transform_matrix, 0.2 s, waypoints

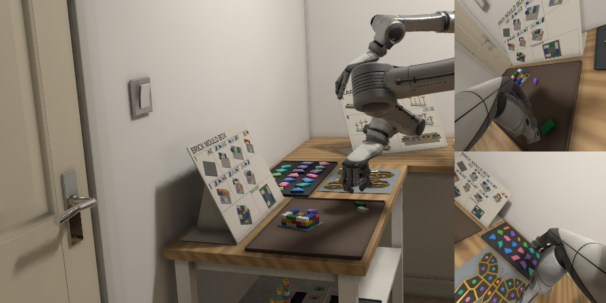R 526 -422 297, 0 0 -100, 100 0 0, 104, tips 9 -10 133, 25 112 135, 7 113 135, -11 113 131. L 527 -77 55, 0 0 -100, -74 -67 0, 11, tips 17 -32 122, 18 -70 124, 7 -47 80, -11 -44 72. Camera 469 1637 528, 24 -95 -19, -97 -23 -6
right matrix: 0.000 1.000 -0.003 0.526 1.000 0.000 0.000 -0.422 0.000 -0.003 -1.000 0.297; gripper: 0.104; thumb: 0.009 -0.010 0.133; index: 0.025 0.112 0.135; middle: 0.007 0.113 0.135; ring: -0.011 0.113 0.131
left matrix: 0.670 -0.742 0.002 0.527 -0.742 -0.670 -0.001 -0.077 0.002 -0.001 -1.000 0.055; gripper: 0.011; thumb: 0.017 -0.032 0.122; index: 0.018 -0.070 0.124; middle: 0.007 -0.047 0.080; ring: -0.011 -0.044 0.072

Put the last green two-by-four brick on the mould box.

right matrix: 0.000 1.000 -0.003 0.526 1.000 0.000 0.000 -0.422 0.000 -0.003 -1.000 0.296
left matrix: 0.744 -0.668 0.001 0.513 -0.668 -0.744 0.001 -0.089 0.000 -0.001 -1.000 0.046; gripper: 0.010; middle: 0.007 -0.047 0.081
